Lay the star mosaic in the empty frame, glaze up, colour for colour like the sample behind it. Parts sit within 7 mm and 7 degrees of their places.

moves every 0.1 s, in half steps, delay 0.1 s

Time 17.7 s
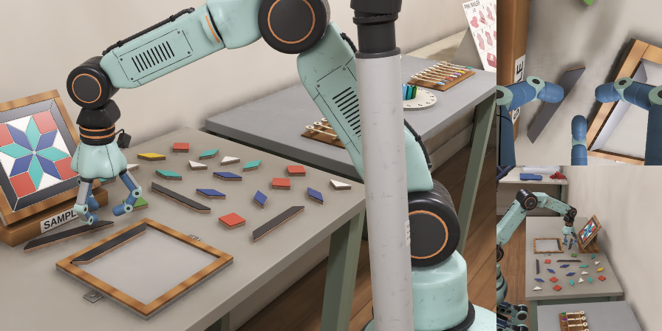C524 R442647503500600500565500424038t500473633i524513632m477513633e521550491

R496534508
R501524502
hold
hold
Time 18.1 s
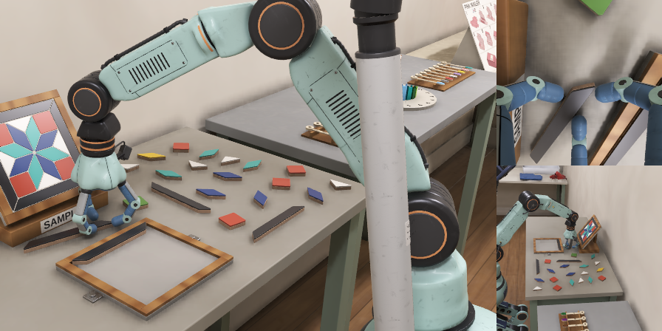C524 R441653504499600500564500423038t500473633i524513632m477513633e519551491

hold
R499500496t500511500i490495500m510495500
Rt500502499i498499499m503499499
R500500496t500503500i497498500m504498500
R501500497t500502500i496497500m505497500
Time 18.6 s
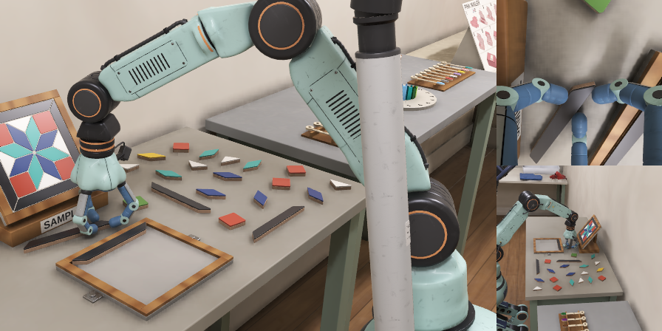C524 R441653504499600500564500423028t500478632i519511632m482511633e519551491

Rt500503500i496498500m504497500
Rt500503500i496498500m504497500
Rt500500499i499499499m501499499
Rt500501499i499498499m502498498
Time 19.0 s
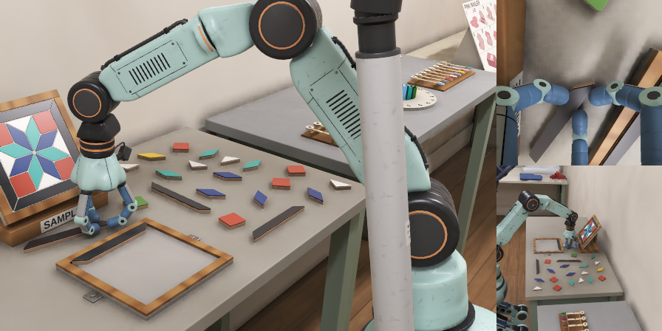C524 R441652504499600500564501423022t500479632i516510632m485509632e519551491

hold
Rt500503499i498498499m503497498
Rm502497499
hold
R504500492i499498499
R508502482
R509502478
R508502480
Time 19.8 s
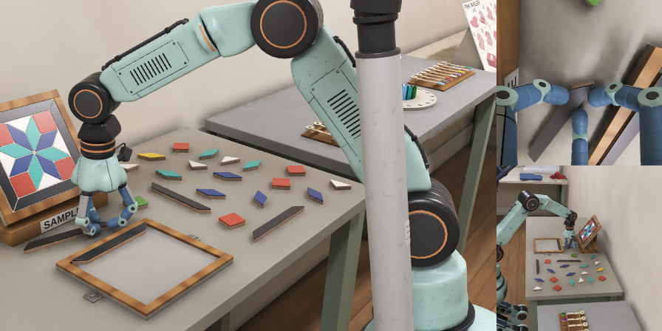C524 R442652501499600500564501423022t500479632i515510632m486509633e520550490

R506502487
hold
hold
hold
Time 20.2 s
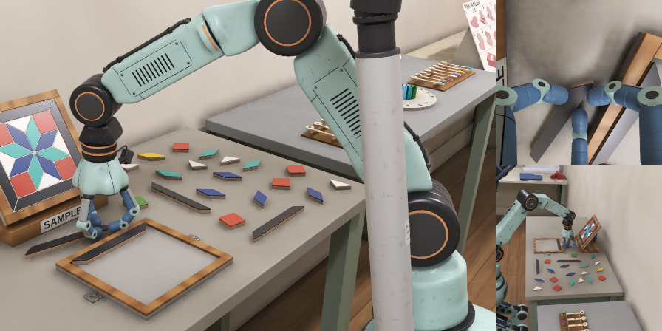C524 R443652499500600500564500423021t500478633i515508632m486509632e521550490

Rt500502500i500499500m500499500
Rt500501500i501500500m501500500
Rt500498500i502501500m498501500
Rt500495500i504503500m496502500
Rt500492501i508505500m491505500
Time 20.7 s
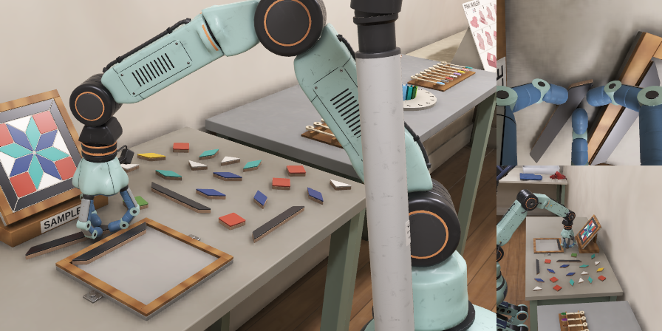C524 R443652499500600500564500423022t500477633i516508631m486509632e521550489

Rt500493500i510507501
Rt500499499i510508502m494503500
Rt500502499i508506502
Ri507506503
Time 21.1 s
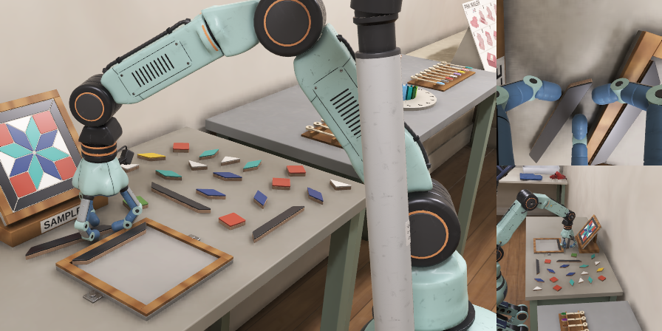C524 R443652499500600500564500423038t500471633i522512631m478513632e521550489

hold
hold
Ri505505504
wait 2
R503496501i504505504
R500486500
R493472492500500500500
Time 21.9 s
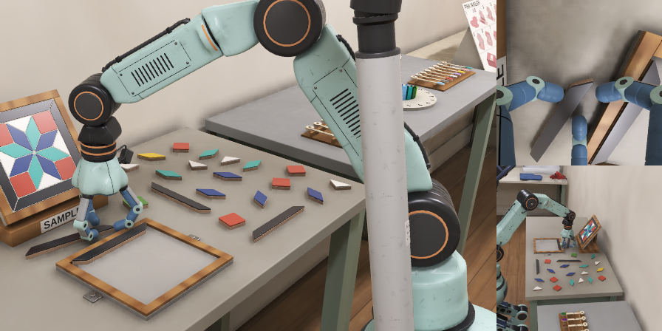C524 R443651499500600500564500423040t500473632i526515634m477513632e521549489

R482462485i499500500
R465472475500498500500i496497498
R456488467i496496497
R459514470500498500500
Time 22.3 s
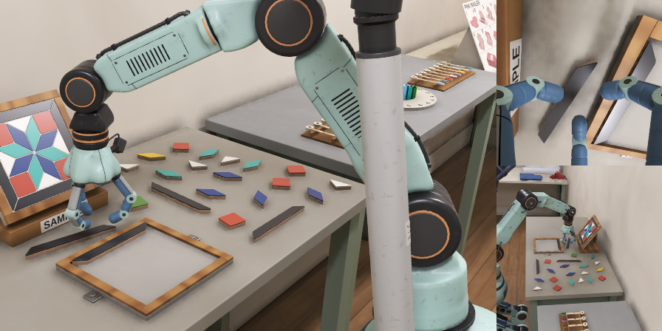C524 R438645495500600500565500424040t500473632i526516634m477513632e518551487

R473534480
R486542490
R497536497
R500522500
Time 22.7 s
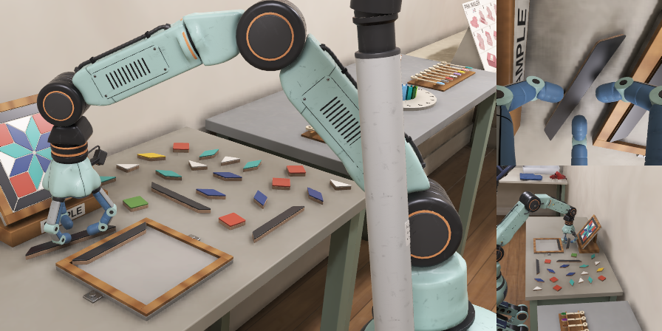C524 R433652491500600500565500424038t500473632i524514632m477513632e513556487

hold
hold
hold
Rt500511500i490494500m509495500
Rt500501499i498498499m502498499
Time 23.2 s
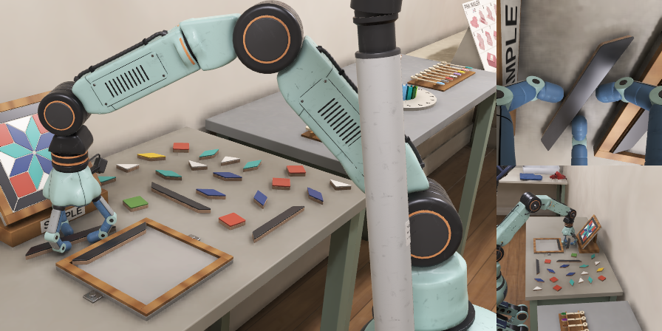C524 R433654491500600500565500424035t500475633i523513633m478513633e513556487

Rt500503500i497498500m503498500
Rt500497500m504497500
Rt500498500m504498500
Rt500498500m504498500
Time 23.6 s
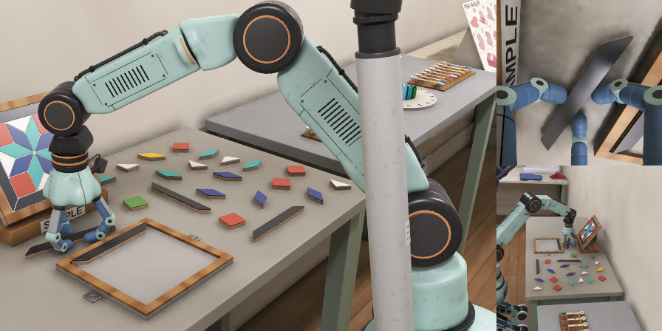C524 R433654491500600500565500424029t500476633i520511632m482510633e513556487

Rt500502499i498499499m501499499
Rt500505499i495497498m503498498
Rt500507498i493496496m505497496
Rt500505498i494497497
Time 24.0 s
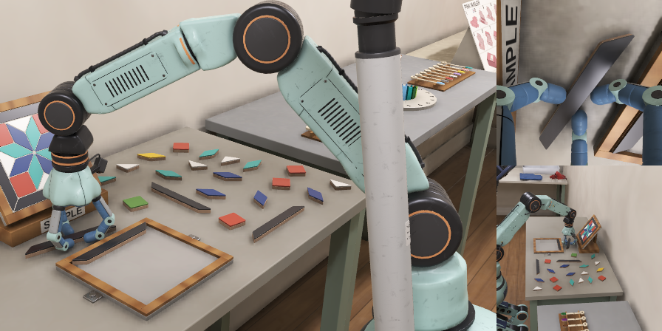C524 R433654491500600500565500424023t500478632i517510631m485509632e513556487

Rt500505498m505496497
Rt500505498i497497499
R500496500
R500488500i499497500
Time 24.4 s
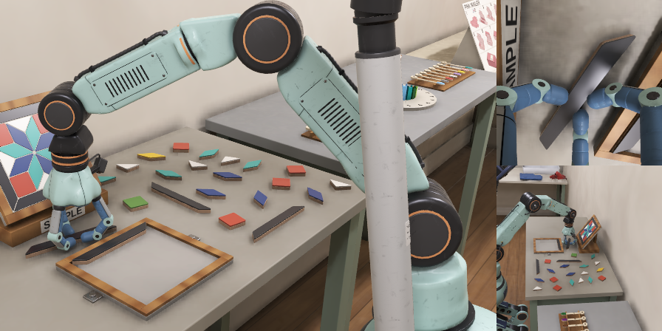C524 R433654491500600500565500424020t500478632i514510630m487509631e513556487

R504476494500504500500
R510464486500514500500
R521460471500532500500t500505497m501495498
R532464454500552500500
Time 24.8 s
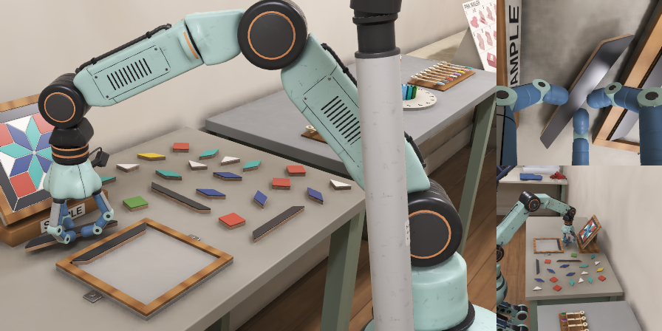C524 R434648489500600500559500419020t500478632i514509631m488509631e517552485

R541474438498568501500
R546488429498578501500
R550498428499582498500
R549500426499584498500
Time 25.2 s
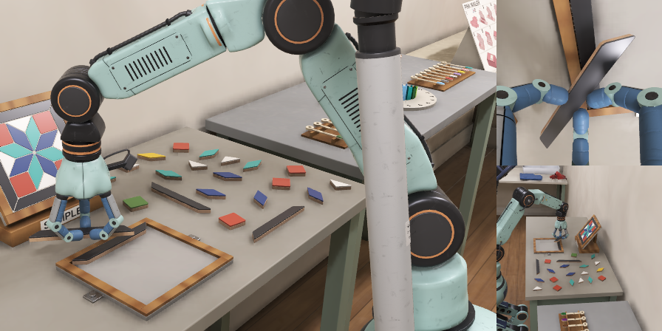C524 R445643473499600501503501400020t500478632i514509631m488509631e525545481

R548502429497582499500
R546504434497576499500m500494499
R536510446497562499500
R523520464499540498500
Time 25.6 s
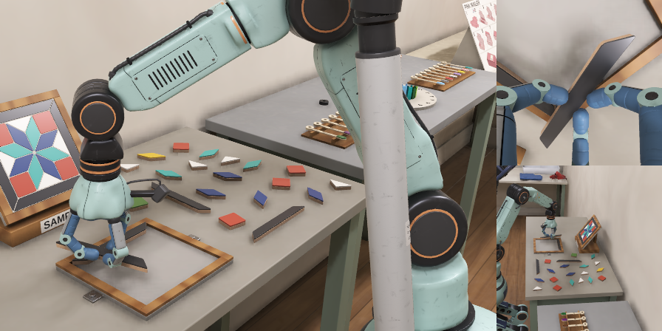C524 R454644460500600501454500411020t500478632i514510631m488509631e531542478

R512520481500522500500
hold
Rt500506497i500496499
R501500502497500499500
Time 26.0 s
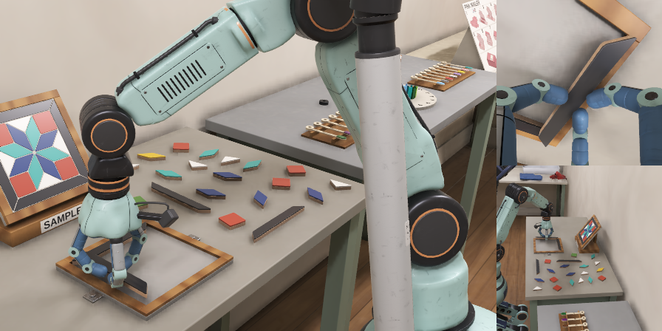C524 R457647457499600501441500419020t500478632i514509631m488509631e530542477

hold
R500500500500500500500
hold
hold
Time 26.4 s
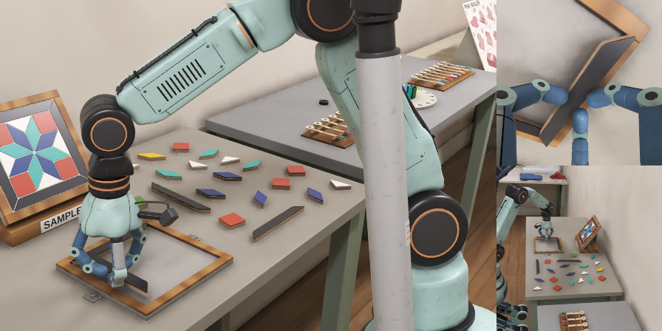C524 R457647457500600500441500419020t500478632i514509631m488509631e530542477

R498502501486496514500
R496502501476494526500
R500500504482496520500
R501504502i501496499
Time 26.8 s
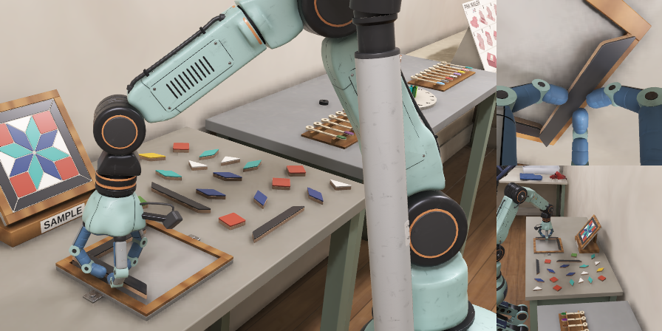C524 R456648457489599489444484418020t500478632i514509631m488509631e536539480

R498512501
R500518500
R498512501
R496506500
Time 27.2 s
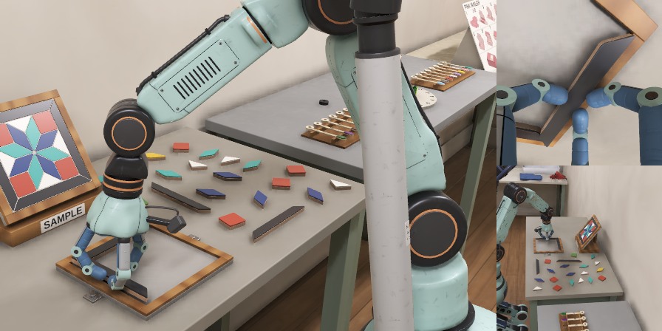C524 R456650457488598487445483418020t500478632i514509631m488508631e534540480

hold
hold
hold
Rt500503498i501498499m500498499
Rt500500499i499500500m500499500
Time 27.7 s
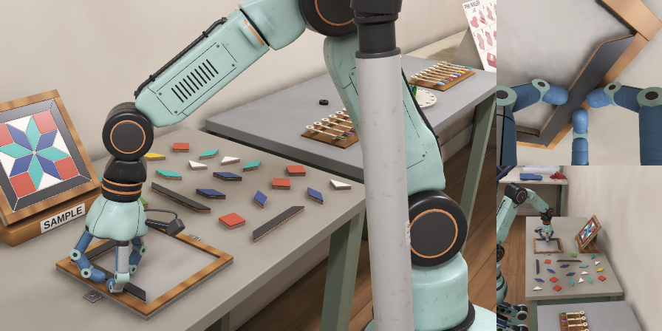C524 R455651457488598488445483418020t500478632i514509631m488508631e534540480

Rt500498500i502501500m498501500
Rt500496500i504502500m496502500
Rt500492501i508504500m490506500
Rt500495500i507504501m491505501
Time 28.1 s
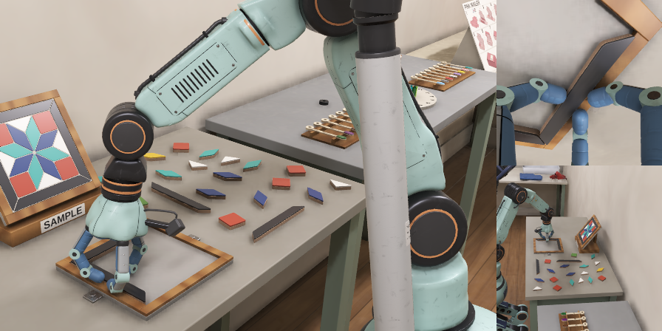C524 R455651457488598488445483418028t500474632i518511631m484510631e534540480

Rt500499500m493503501
Ri503501501
hold
Rm499500500
hold
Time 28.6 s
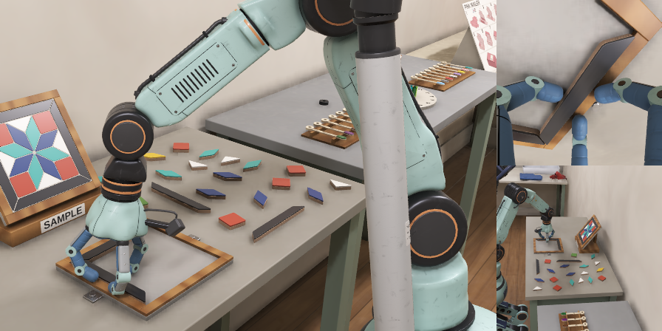C524 R455651457488598488445483418038t500473632i523513632m477513632e534540480

hold
R500496500
R500488500501500497500
R501476508503502497500
R503464520505502496500
R510468543
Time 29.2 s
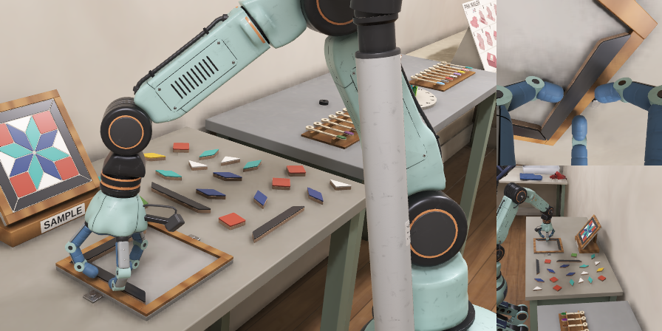C524 R456646459490599490444486418038t500473632i523513632m477513632e536539480

R516484573503502497500
R521496597504504494500
R523500609
R525500614505504496500
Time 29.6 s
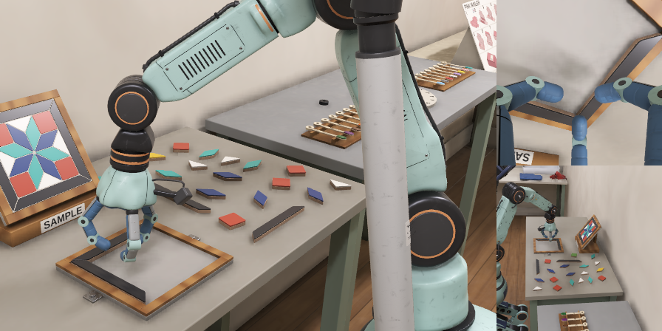C524 R459644475492599492442489419038t500473632i523513632m477513632e540537485

R525498614505504496500
R526500616505504496500
R524500615507504495500
R524500615507504495500
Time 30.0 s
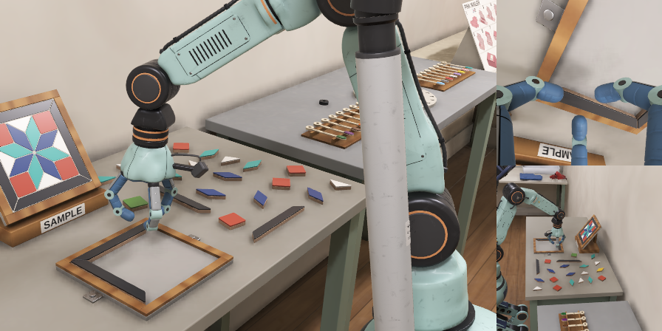C524 R465644500494600494440492421038t500473632i523513632m477513632e542537489

R525500614505504496500
R524502611505504496500
R521506603507502495500
R516518584507502495500
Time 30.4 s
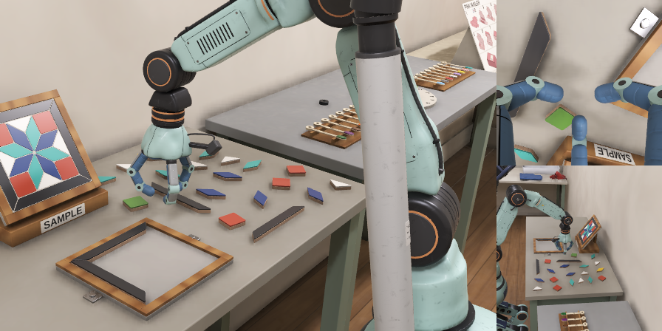C524 R470644525497600497437496422038t500473632i523513632m477513632e540539495

R510532556505502496500
R506542532
R502542512504500499500
R501532502
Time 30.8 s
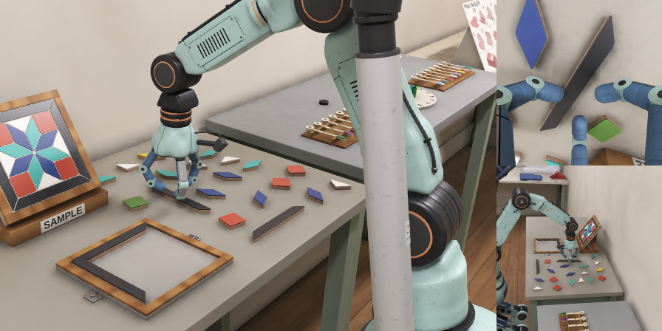C524 R472651536500600499437499423038t500473632i523513632m477513632e536543499

hold
hold
hold
Rt500511500i491495500m509495500
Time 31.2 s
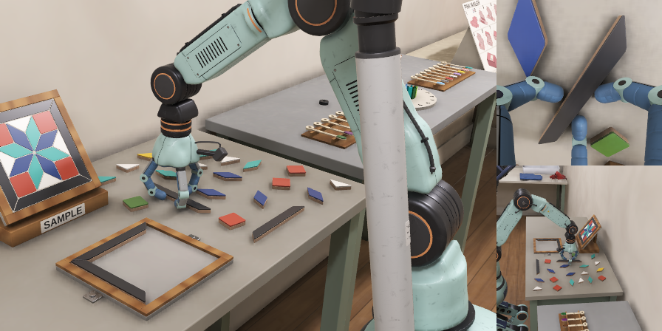C524 R472654536500600500437500423038t500473632i523513632m477513632e536543499

Rt500502499i498499499m502499499
Rt500504500i497498500m503498500
Rt500497500i496497500
Ri497498501m499500501
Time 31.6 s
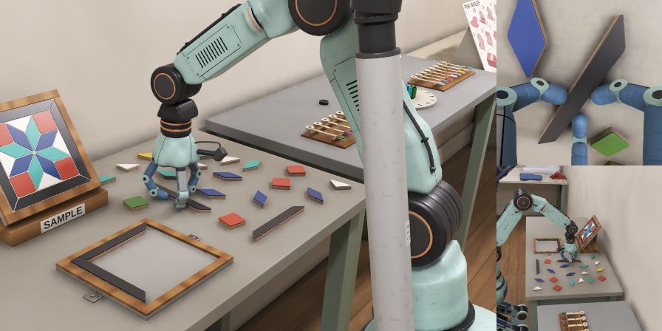C524 R472654536500600500437500422028t500477633i518510633m481511632e536543499

Ri496498500
Rt500501499i499500499m502499499
Rt500505498i497498497m505497497
Rt500506498i495497496m508496496
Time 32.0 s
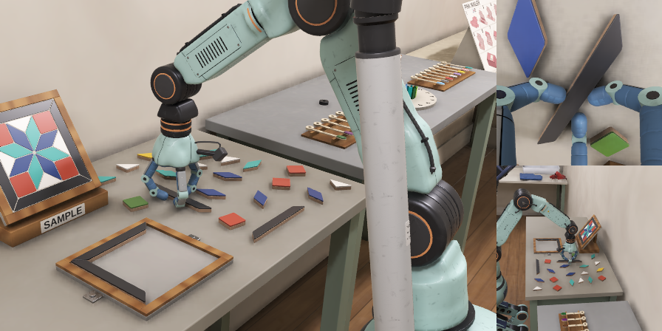C524 R472654536500600500437500422026t500477632i516510632m482511632e536543499

hold
Rt500505498m504497498
Rt500505498i497496498m502497499
R500496500
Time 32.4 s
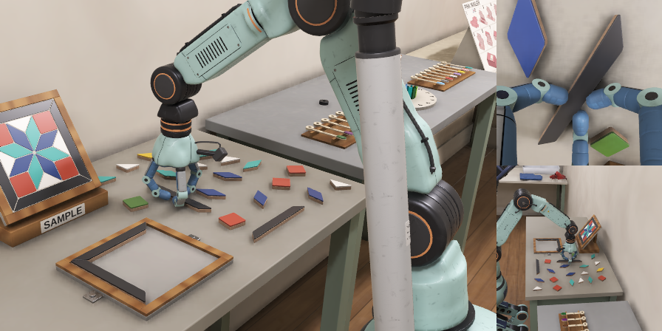C524 R472654536500600500437500422021t500478632i513509631m486510630e536543499

R500488500t500505498
R500476494
R501464480
R504460460
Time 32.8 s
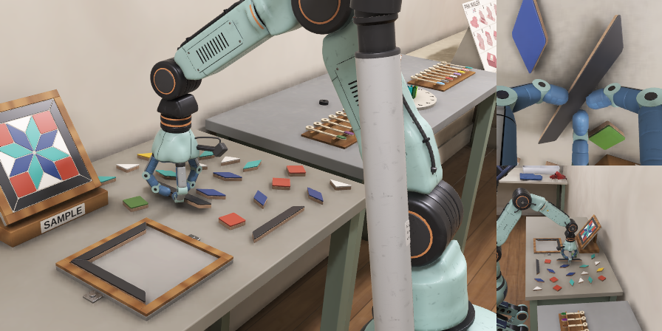C524 R472649534500600500437500422020t500479632i513509631m486510631e538541497

R508464435500498500500
R510474417500496500500i498495498m501496499
R512488406
R512498401497496499500
